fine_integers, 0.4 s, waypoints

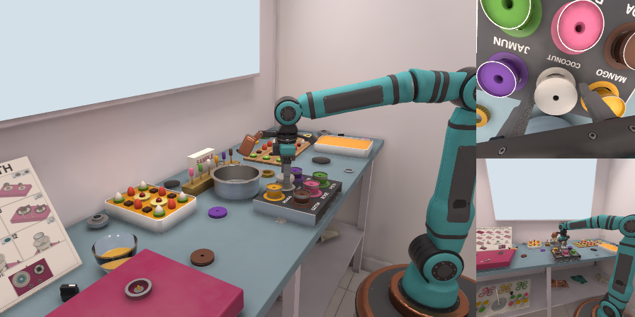R 462 352 86, 0 0 -100, -71 71 0, 71. Base. Camera -202 1181 524, 69 -64 -33, -68 -73 -2
46191,35233,8603,-12006,29002,-11,7063,0,0,0

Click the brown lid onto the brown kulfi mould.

45710,38012,12323,-11790,29079,43,7063,42,13,1
